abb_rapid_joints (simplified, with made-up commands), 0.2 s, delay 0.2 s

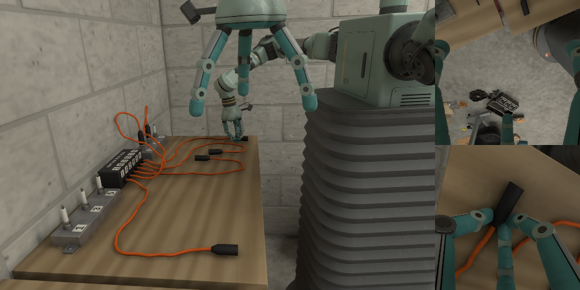R joints 95 64 -122 102 118 -82 -19, 398 -396 16, -18 3 -98, 21 98 -1, 9, tips 0 -27 145, 6 1 147, -5 -2 146. L joints -25 130 30 96 -87 102 -99, 438 401 347, 0 0 -100, 0 -100 0, 142, tips 0 82 147, 71 -41 147, -71 -41 147. Torso joints 408. Base. Camera 487 805 425, 0 -94 -34, -100 2 -4
T_ROB_R: MoveAbsJ [94.8,63.6,-122.3,101.8,117.6,-81.7,-19.4], v10, fine, tool0;
T_ROB_R: g_MoveTo 9.4;
T_ROB_R: Set_thumb [0.0,-27.3,145.2];
T_ROB_R: Set_index [5.7,0.7,146.9];
T_ROB_R: Set_middle [-4.6,-2.1,145.9];
T_ROB_L: MoveAbsJ [-25.3,129.7,29.5,96.0,-86.8,102.2,-98.6], v10, fine, tool0;
T_ROB_L: g_MoveTo 142.1;
T_ROB_L: Set_thumb [0.0,82.0,146.6];
T_ROB_L: Set_index [71.1,-41.0,146.5];
T_ROB_L: Set_middle [-71.1,-41.1,146.5];
Set_torso [407.9];
Set_base [0.0,0.0,0.0];

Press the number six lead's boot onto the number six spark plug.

T_ROB_R: MoveAbsJ [99.9,64.8,-122.2,103.8,121.5,-87.0,-17.2], v150, fine, tool0;
T_ROB_R: g_MoveTo 29.5;
T_ROB_R: Set_thumb [0.0,-4.0,134.2];
T_ROB_R: Set_index [-28.4,-16.3,116.9];
T_ROB_R: Set_middle [27.5,-16.2,117.9];
Set_base [-0.1,-0.1,0.0];
